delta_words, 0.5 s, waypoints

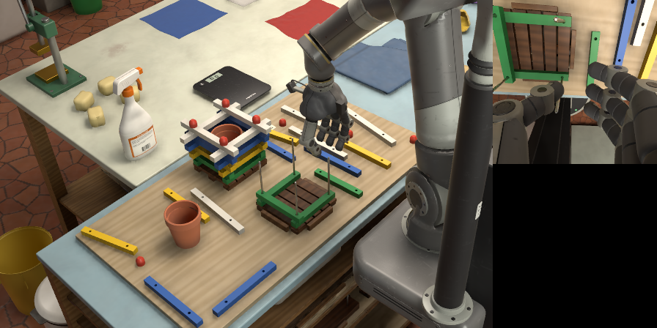R 101 1060 1325, 2 100 1, 70 -2 71, 28, tips 0 -27 176, 30 25 178, 0 25 178, -30 25 178. Base. Camera 1244, -6 64 77, 100 9 0

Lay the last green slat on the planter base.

R right 39 down 102 away 29 tipleft 1 open 1t500499500i500500500m500500500r500500500 B500500500
